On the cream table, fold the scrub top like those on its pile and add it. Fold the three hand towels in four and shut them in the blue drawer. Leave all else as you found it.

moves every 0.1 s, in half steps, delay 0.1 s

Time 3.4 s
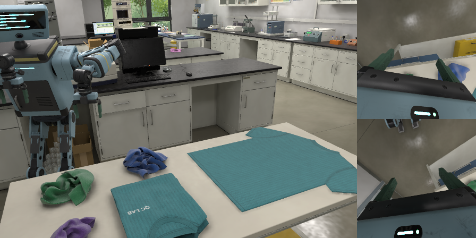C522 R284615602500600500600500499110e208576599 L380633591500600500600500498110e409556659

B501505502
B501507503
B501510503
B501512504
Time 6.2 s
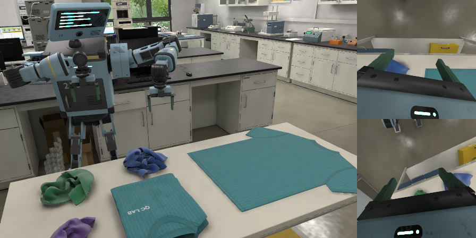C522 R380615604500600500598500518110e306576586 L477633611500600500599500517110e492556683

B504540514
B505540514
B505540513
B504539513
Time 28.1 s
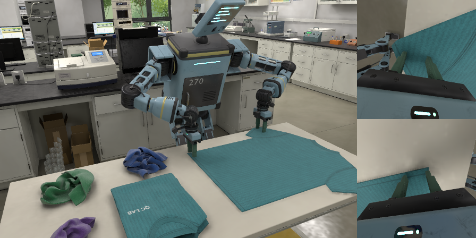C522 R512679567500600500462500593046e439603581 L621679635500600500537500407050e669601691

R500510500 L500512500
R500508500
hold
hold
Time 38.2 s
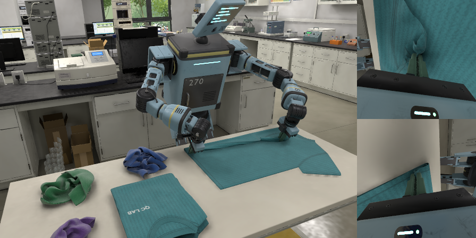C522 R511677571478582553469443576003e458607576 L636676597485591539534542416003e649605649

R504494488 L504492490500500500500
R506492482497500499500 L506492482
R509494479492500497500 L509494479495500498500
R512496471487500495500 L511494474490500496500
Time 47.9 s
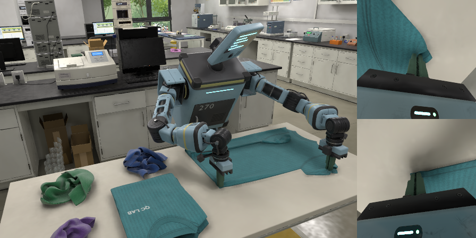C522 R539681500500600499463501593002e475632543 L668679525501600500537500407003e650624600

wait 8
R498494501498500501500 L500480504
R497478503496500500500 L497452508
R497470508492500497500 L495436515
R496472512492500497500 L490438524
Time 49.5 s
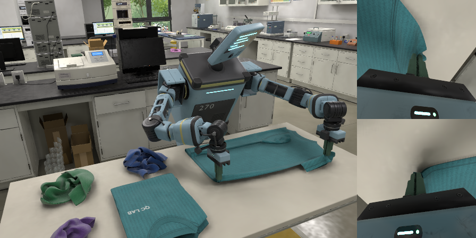C522 R538674503503600492463508592002e469631544 L665662532501600500537499407003e661620608

R488482524494500496500 L478460557
R487486527494500496500 L474464563e541484548
R488488529493500499500 L471468566e543468551
R487488531493500499500 L471472571e542466559
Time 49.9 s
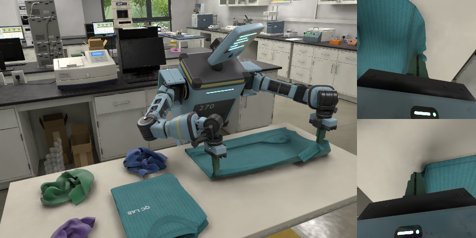C522 R535670508505599487463514592002e463630545 L660653544501600499537499407003e670619618

R487490531494500496500 L470478575e537472558
R488494533494500496500 L469484576e533476558
R486496534495500498500 L468492578e530480557
R485498532493500499500e470496510 L468494578e526486557
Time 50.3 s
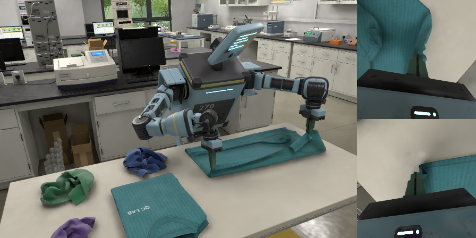C522 R533668515507598482464520591002e457630548 L654648560501600499537499407003e679612630

R486500534492500497500 L468502578e520496553
R487500531492500497500 L467506577
R485508532495500498500 L469516576
R487508531495500498500 L471520571
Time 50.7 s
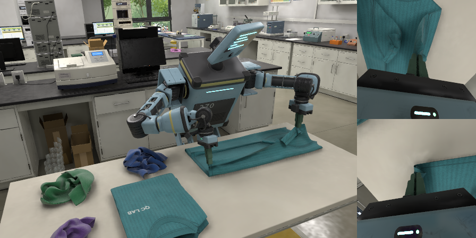C522 R530667522509597476464526590002e450629551 L647648577501600499537499407003e684611642

R488508529492500497500 L471522566
R490510528492500497500 L472528563
R489514526495500498500 L475534560
R489516522495500498500 L479540554
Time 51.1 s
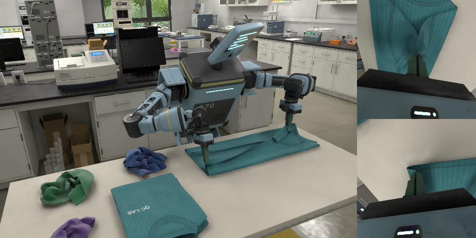C522 R527669529511595471465531588002e445630554 L641653591501600499537499407003e686613652

R492518518492500497500 L481544547
R494518516492500497500 L482546540501500502500
R493520514492500497500 L485548532
R496520510492500497500 L489552526
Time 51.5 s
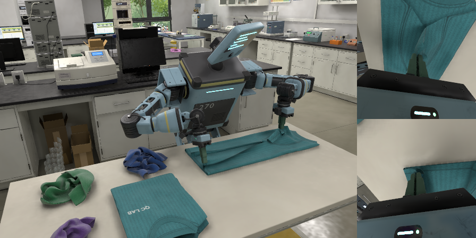C522 R525673533513593466466536587002e441632557 L637662602500600500537499407003e687616660

R497522508493500499500 L494554518
R498520505495500498500 L496552510
R499514503 L498532505
R500504500497500499500 L499510503
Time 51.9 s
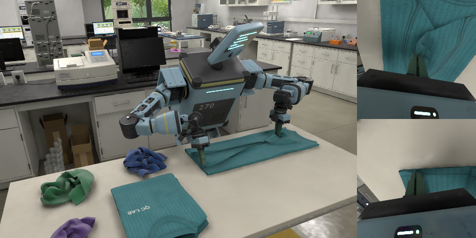C522 R525677535515591462466541585002e439634559 L635674606500600500537500407003e687620663

hold
L500500500
hold
R500502500500500500524 L500500500500500500523
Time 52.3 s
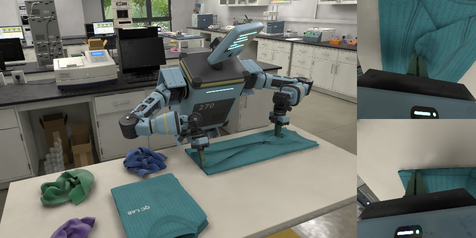C522 R525678535515591461467542584002e439634559 L635675606500600500537500407003e687620663

R499498503503500501500 L499496503
R497496508 L498494505
R495494515505500502500 L497490508
R491496519510500504500 L498486510
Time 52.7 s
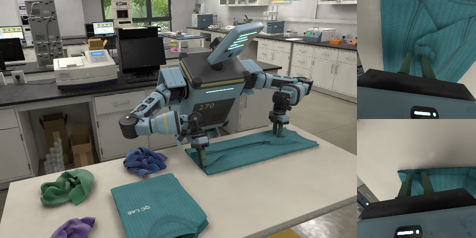C522 R524677536515591462466541585026e439634559 L635674607500600500537500407026e687620664

R490496524518500508500 L498482505
R488494529521500509500 L499480503
R487494531524500510500 L500478500
R487492531524500510500 L501474497
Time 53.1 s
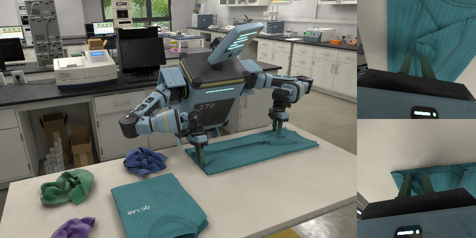C522 R522676542510596475464527589026e439633558 L634670608500600500537500407026e687619664

R492462523521500509500 L501460480
R496426512516500508500 L503440455
R498406505516500506500e520454470 L505430444
R498404505515500505500e515430472 L502430443e494474440
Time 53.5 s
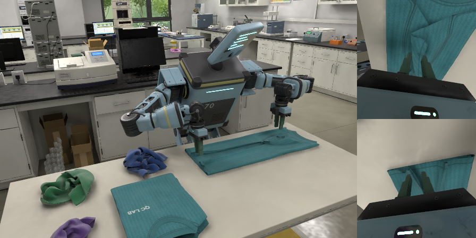C522 R520665546504599489463512592026e442629555 L635659602500600500537500407026e687616659

R496402506515500505500e515416479 L502428443
R498404505514500507500e515410483 L503428445
R500438504510500504500e511440491 L502456462
R501474502e499478498 L500482485
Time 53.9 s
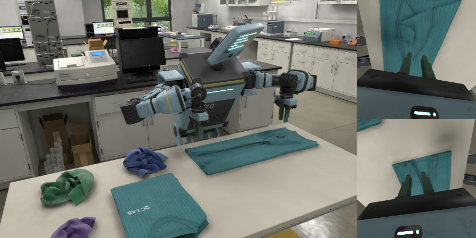C522 R520645547500600499463501593026e445612550 L635644590500600500537500407026e685611647

hold
hold
hold
hold
B499499500
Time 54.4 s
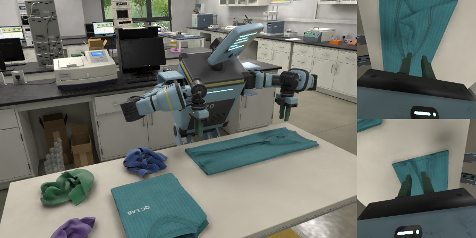C522 R520643547500600500463500593026e445610550 L635643590500600500537500407026e684610645

B498495500
L500500500 B495488501
B493481501
B490475501
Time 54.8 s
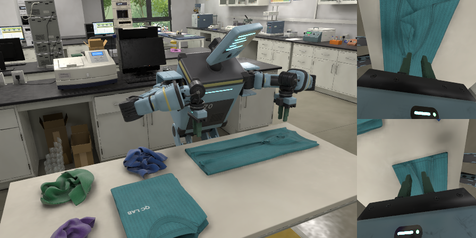C522 R517643547499600500463500593026e443610550 L632644590500600500538500407026e682610645

B488471501
B487467501
B487466501
B487467501
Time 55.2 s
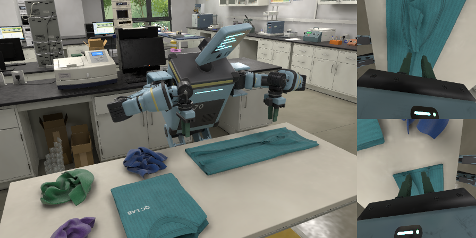C522 R503643547500600500463500593026e430610550 L618644590500600500538500407026e669610646

B488469502
B489472502
B491476501
B493482500
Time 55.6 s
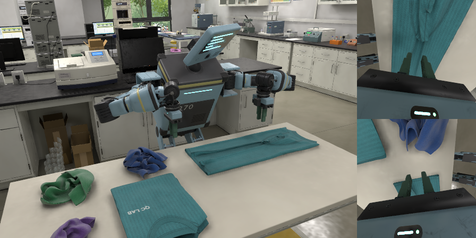C522 R489643547500600500462500593026e416610549 L604643590500600500538500408026e654610646

R502500499 B496489500
hold
hold
hold
